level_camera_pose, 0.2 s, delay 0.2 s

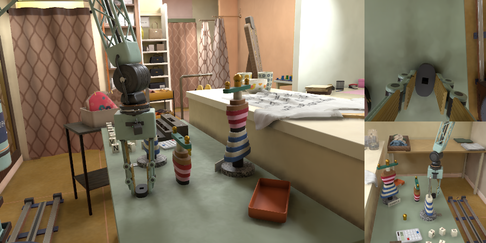R -148 388 842, 0 100 0, -100 0 -7, 39. Base. Camera 416, -1 22 98, 100 4 0
R463597460500600500400500493039 B500500500

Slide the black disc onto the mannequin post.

R463594460500600500400500493029
